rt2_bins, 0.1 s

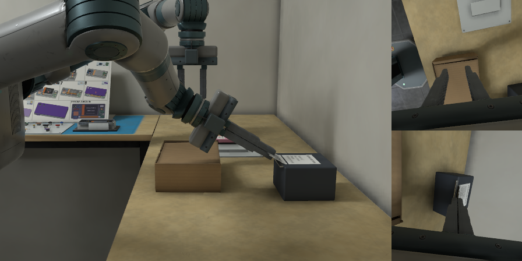R 738 -58 92, 86 5 -50, 50 3 87, 0. L 561 144 152, 0 0 -100, 100 2 0, 40. Base. Camera 619 -1018 335, -4 98 -20, 100 4 0

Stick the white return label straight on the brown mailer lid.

0 126 128 130 128 128 128 255 128 128 128 128 128 128 175 128 128 128
